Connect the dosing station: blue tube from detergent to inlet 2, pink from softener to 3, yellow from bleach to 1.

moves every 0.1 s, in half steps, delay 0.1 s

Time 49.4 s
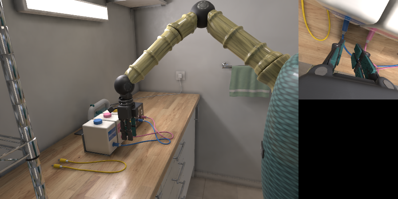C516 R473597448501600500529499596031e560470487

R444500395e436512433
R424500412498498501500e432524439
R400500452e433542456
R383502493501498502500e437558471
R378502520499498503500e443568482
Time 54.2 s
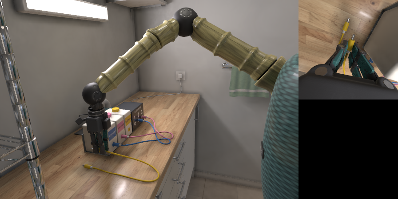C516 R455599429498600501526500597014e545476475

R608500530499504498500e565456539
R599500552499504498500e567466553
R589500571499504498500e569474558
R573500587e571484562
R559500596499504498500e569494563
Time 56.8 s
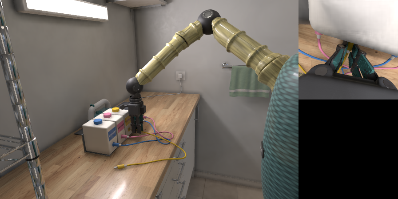C516 R481607488500600500534500594014e576479509

hold
R496498499
hold
R496498499
R490498501
R482498504e495510504
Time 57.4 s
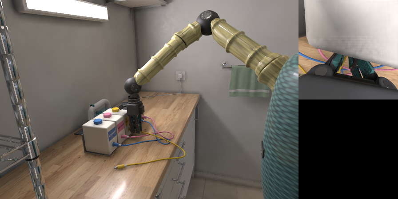C516 R480607489500600500534500594014e575479509

R479498505
R479498505
R480498505
R486498503
hold
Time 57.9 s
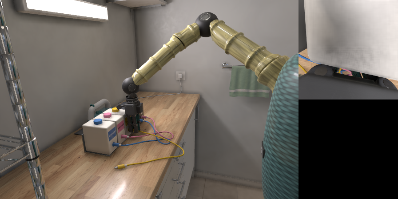C516 R478607489501600500534500594014e574481509

hold
R496498499
R501498497
R503498497
hold
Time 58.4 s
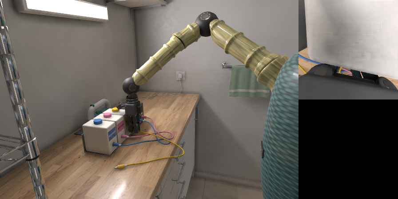C516 R478607489500600500534500594014e574480509

R504498499
hold
R501498497
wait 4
R502498499
hold
hold
R502498499500500500516
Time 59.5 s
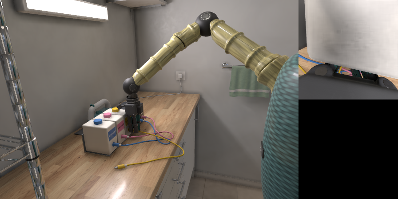C516 R478607489500600500533500594014e575480509

hold
R499500498
hold
R499500498
hold
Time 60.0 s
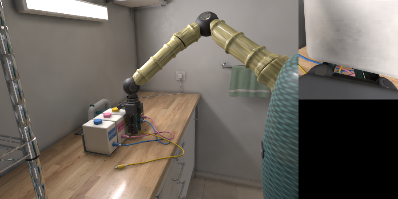C516 R478607489500600500533500594031e575480509

hold
hold
R506480498
R514462491
R528452467500496500500
R537458438500488500500e526464489
